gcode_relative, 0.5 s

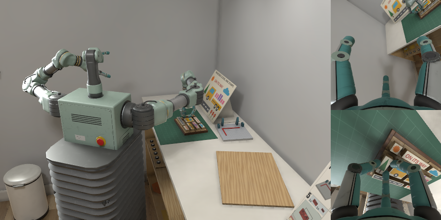R 615 -255 41, -11 0 -99, -81 -58 9, 24, tips 0 -22 147, 16 10 146, -16 9 146. L 438 192 365, 77 -52 -37, -64 -64 -42, 142, tips 0 82 147, 71 -41 147, -71 -41 147. Base. Camera -1075 -717 846, 86 31 -40, 33 -94 -1

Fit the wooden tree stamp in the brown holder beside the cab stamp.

T1 G91 G1 X-2.2 Y-1.5 Z-6.8 A0.7 B-3.6 C0.0 S20.1
T2 G91 G1 X-0.2 Y-0.6 Z0.2
